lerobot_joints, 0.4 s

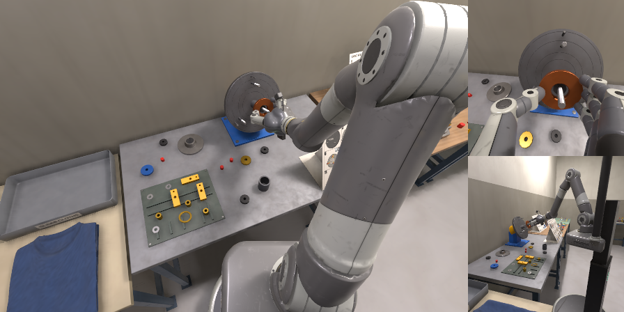R joints 16 21 7 134 117 53 -82, 653 52 1111, 80 43 -42, 45 -89 -5, 71, tips 0 -14 175, 30 71 178, 0 81 179, -30 71 179. Torso joints 834. Base. Head 0 54. Camera 14 157 1694, 59 0 -81, 0 -100 0
{"j1.pos": 16.2, "j2.pos": 21.0, "j3.pos": 6.7, "j4.pos": 134.1, "j5.pos": 116.5, "j6.pos": 52.8, "j7.pos": -82.0, "grip.pos": 47, "thumb_x.pos": 0.0, "thumb_y.pos": -13.7, "thumb_z.pos": 175.0, "index_x.pos": 30.3, "index_y.pos": 70.8, "index_z.pos": 178.2, "middle_x.pos": 0.0, "middle_y.pos": 80.8, "middle_z.pos": 178.9, "ring_x.pos": -30.3, "ring_y.pos": 71.3, "ring_z.pos": 179.0, "t1.pos": 833.8, "forward.pos": 0.0, "left.pos": 0.0, "turn_left.pos": 0.0, "pan.pos": -0.1, "tilt.pos": 53.9}

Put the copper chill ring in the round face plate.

{"j1.pos": 15.4, "j2.pos": 21.9, "j3.pos": 6.7, "j4.pos": 132.9, "j5.pos": 117.8, "j6.pos": 51.8, "j7.pos": -82.4, "grip.pos": 37, "thumb_x.pos": 0.0, "thumb_y.pos": 14.2, "thumb_z.pos": 159.0, "index_x.pos": 30.3, "index_y.pos": 54.5, "index_z.pos": 180.2, "middle_x.pos": 0.0, "middle_y.pos": 65.5, "middle_z.pos": 182.7, "ring_x.pos": -30.3, "ring_y.pos": 57.0, "ring_z.pos": 180.5, "t1.pos": 834.0, "forward.pos": 0.0, "left.pos": 0.0, "turn_left.pos": 0.0, "pan.pos": 0.0, "tilt.pos": 53.8}
